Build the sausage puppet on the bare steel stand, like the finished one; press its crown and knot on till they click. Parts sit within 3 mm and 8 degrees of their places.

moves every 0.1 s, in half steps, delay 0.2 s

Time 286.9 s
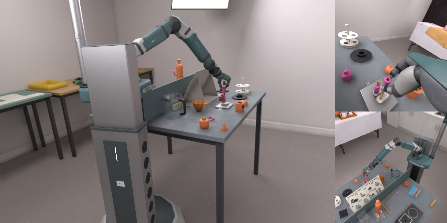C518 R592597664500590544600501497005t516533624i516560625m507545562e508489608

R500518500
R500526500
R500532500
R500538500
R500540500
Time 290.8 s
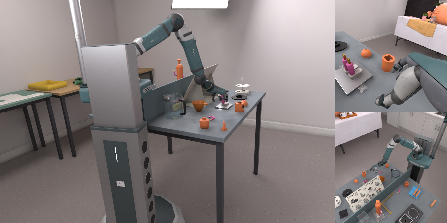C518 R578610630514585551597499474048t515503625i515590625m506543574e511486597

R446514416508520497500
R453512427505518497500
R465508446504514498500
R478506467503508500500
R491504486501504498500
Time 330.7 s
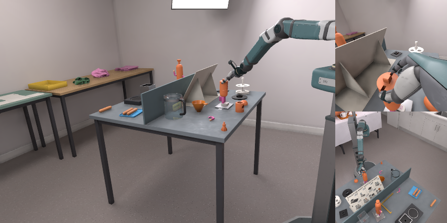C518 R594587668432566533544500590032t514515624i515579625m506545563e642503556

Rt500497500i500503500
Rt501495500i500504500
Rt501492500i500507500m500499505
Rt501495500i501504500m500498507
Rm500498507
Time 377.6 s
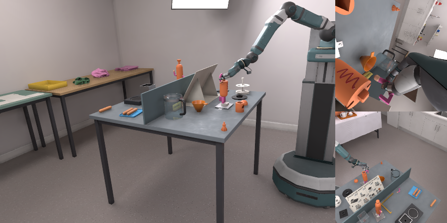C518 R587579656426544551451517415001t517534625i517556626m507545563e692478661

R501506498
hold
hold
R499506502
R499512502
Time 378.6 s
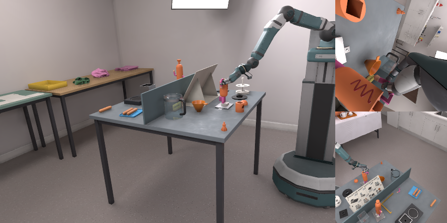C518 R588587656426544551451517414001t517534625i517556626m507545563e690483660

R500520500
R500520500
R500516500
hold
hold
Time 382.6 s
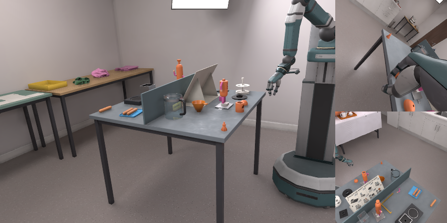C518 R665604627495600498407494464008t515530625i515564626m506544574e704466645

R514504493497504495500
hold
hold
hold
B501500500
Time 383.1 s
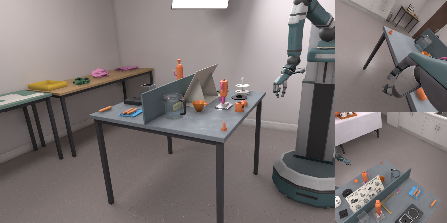C518 R674606624503599490404500473008t515530625i515564626m506544574e705466643

B505500500
B510500501
R498500499 B515500501
B520500501
B525500501
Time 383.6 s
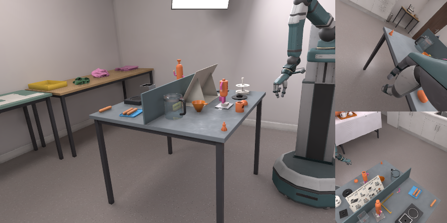C518 R672606621503599490404500472008t515530625i515564626m506544574e704466641

B530500501
B535500501
B540500502
B544500503
B548500504
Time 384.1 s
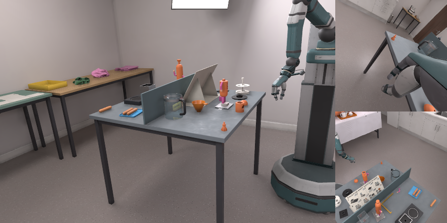C518 R664606607503599491404500472008t515530625i515564626m506544574e696466628

B551500504
B555500504
B558500504
B562500505
B564500505
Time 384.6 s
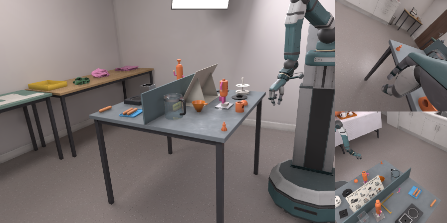C518 R649606582503599491404500470008t515530625i515564626m506544574e682466604

B566500505
B568500505
B570500506
B572501506
B573501506
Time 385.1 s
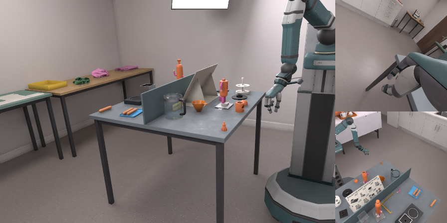C518 R631606549503600491405500469008t515530625i515564626m506544574e663466573

B573500504
B573500503
B573500505
B573501506
B572501506
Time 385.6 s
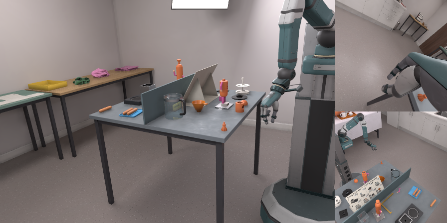C518 R612606512504600491406500467008t515530625i515564626m506544574e644466537

B571500504
B569500503
B567500505
B564500506
B562500505
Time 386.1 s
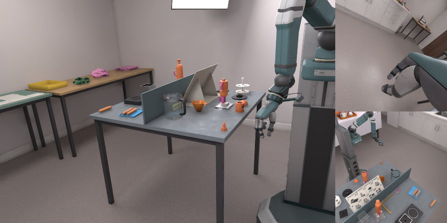C518 R593606476504600491406501465008t515530625i515564626m506544574e625466501

B559500505
B556500504
B552500504
B549500504
B545500504
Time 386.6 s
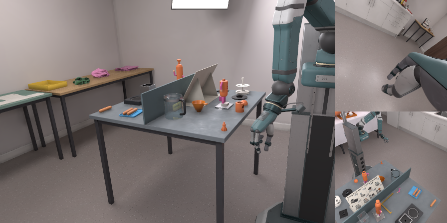C518 R579606445504600491407500464008t515530625i515564626m506544574e609466470

B540500503
B536500503
B531500503
B526500502
B521500501
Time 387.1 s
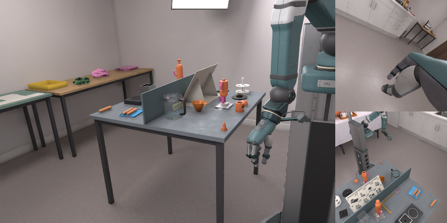C518 R569606424504600491407500462008t515530625i515564626m506544574e599466448

B517500501
B512500501
B506500500
hold
hold
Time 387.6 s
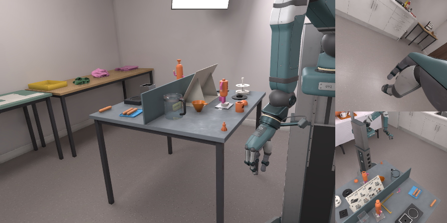C518 R565606415504600491408501462008t515530625i515564626m506544574e594466438

hold
hold
hold
B502500496
B507500490
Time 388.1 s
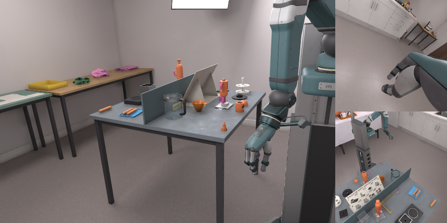C518 R565606415504600491408500462008t515530625i515564626m506544574e594466438

B513500481
B519500472
B524499464
R499500502 B528499457
B533499452
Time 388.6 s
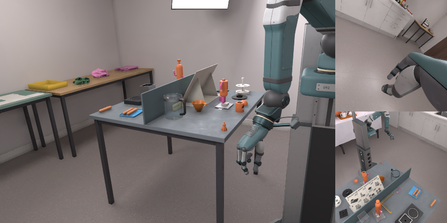C518 R557606416503600491405500468008t515530625i515564626m506544574e589466437

B538498445
B541498437
B544497433
R499500502 B548497430
R499500502 B550497426
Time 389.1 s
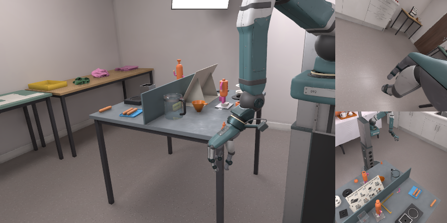C518 R534606422501600490401500489008t515530625i515564626m506544574e570466436

B552496423
B553496420
B554496421
B554496420
B554495419
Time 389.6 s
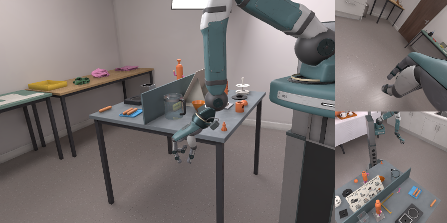C518 R505606439499600490402500519008t515530625i515564626m506544574e544466441

B553496421
R500500503 B552496425
B550496427
B548496430
B544497436
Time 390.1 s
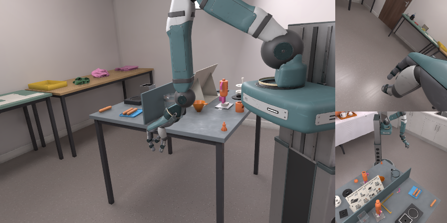C518 R481606465496600491412500548008t515530625i515564626m506544574e518466455

B541497441
B537497446
R500500500 B532498453
B528498461
B523498467
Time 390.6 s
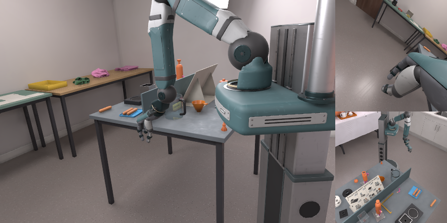C518 R468606489494600492426500567008t515530625i515564626m506544574e502466471

B518499474
R501500498 B512499482
B507499489
R501498498 B503499495
B504499496
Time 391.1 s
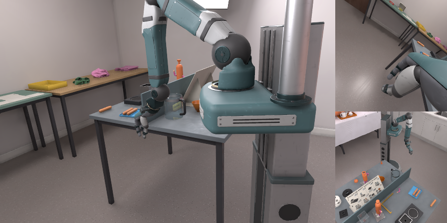C518 R464606500493600493433501574008t515530625i515564626m506544574e495466480

B510499493
B517499491
B523499492
B528499492
B533499491
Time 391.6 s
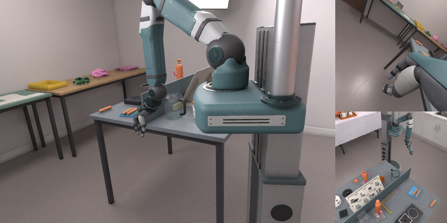C518 R460606504493600493436500576008t515530625i515564626m506544574e492466483

B539499489
B544499487
B549499484
B553499482
B557499479
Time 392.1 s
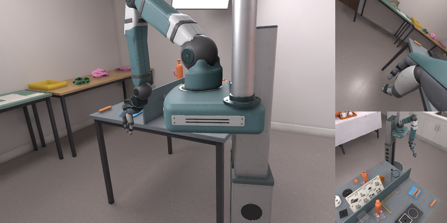C518 R445606514492600494441500581008t515530625i515564626m506544574e476466491

B560499477
B564499476
B566499474
B568499472
B570499470
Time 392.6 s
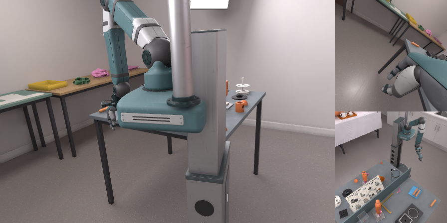C518 R421606532492600495449500586008t515530625i515564626m506544574e450466505

B571499469
B572499468
B572499468
R502500501 B572499466
B570498466
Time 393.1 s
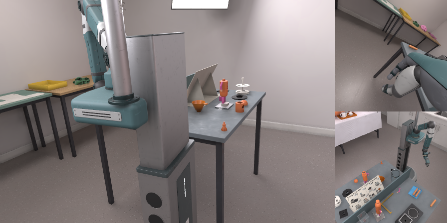C518 R395606556491600496460500592008t515530625i515564626m506544574e421466526

B569498467
B567499469
B566499470
B563498470
B559499472
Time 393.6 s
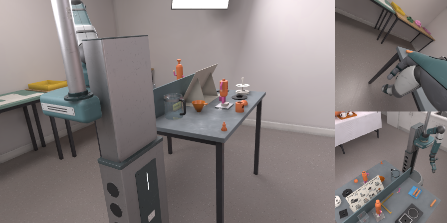C518 R373606583491600497471500596008t515530625i515564626m506544574e395466550

B555499475
B551499476
B546499477
B541499481
B537499483
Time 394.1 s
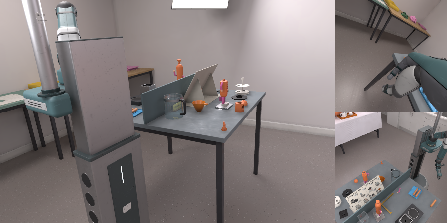C518 R359606607490600498481500598008t515530625i515564626m506544574e377466573

R500500497 B532499486
R498500499 B526500489
B520500492
B513500493
B507500495
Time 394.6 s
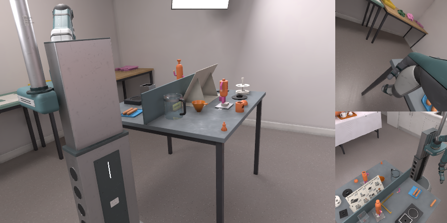C518 R351606621490600498487501599008t515530625i515564626m506544574e366466587

hold
hold
R523502507500506500500t501497500i500502500 B500500500
R548504515500514500500t501496500i500504500
R572506523500522500500t500496500
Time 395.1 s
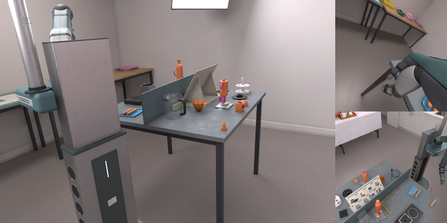C518 R351606624490600498488500599008t515530625i515564626m506544574e364466590

R591508529500526500500
R600510532500528500500
R603510534500528500500
R603510534500528500500
R604508533501526498500
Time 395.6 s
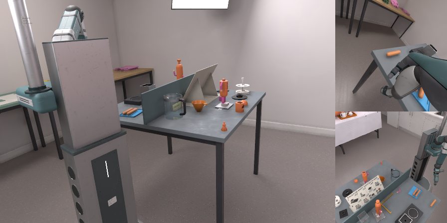C518 R372608631489599500510501599015t515526625i515567626m506544574e377468593

R603508531501524498500
R598508530501522498500
R578508523500518500500
R555504516500512500500
R530500508501506498500
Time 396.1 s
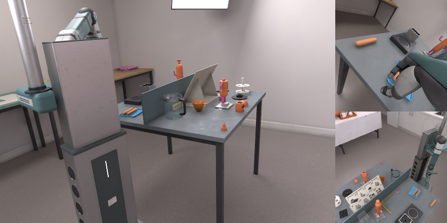C518 R399611640489599503533500594015t515526625i515567626m506544574e394472595

hold
hold
hold
B501500499
B507500495
B518500486
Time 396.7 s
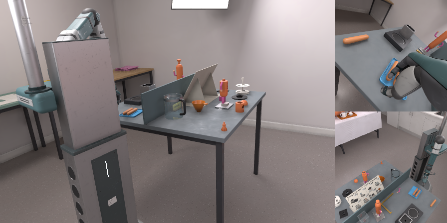C518 R404611642490599504537500593015t515526625i515567626m506544574e398473595

B531499477
R497502503 B542499468
R500502503 B551498462
B557498457
B561498454
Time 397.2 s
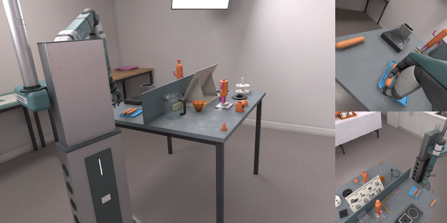C518 R404611649490599505543500590015t515526625i515567626m506544574e395473603

B563497452
B561497452
B557498458
R501500498 B549498464
B540499469
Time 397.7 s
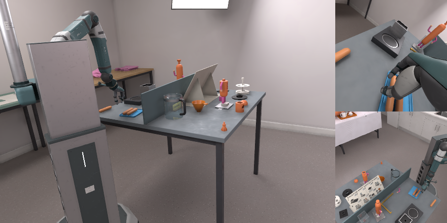C518 R406611670491599506558500581015t515526625i515567626m506544574e389473626

B529499478
B517499487
R498498499
hold
hold
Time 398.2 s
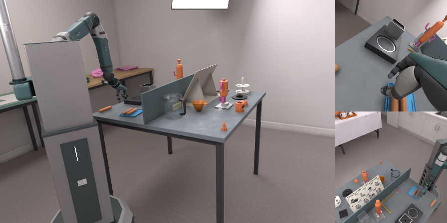C518 R408611682492599507566500575015t515526625i515567626m506544574e386473640

R500500500
hold
hold
R520502496500504500500 B500500500
R542504491500510500500
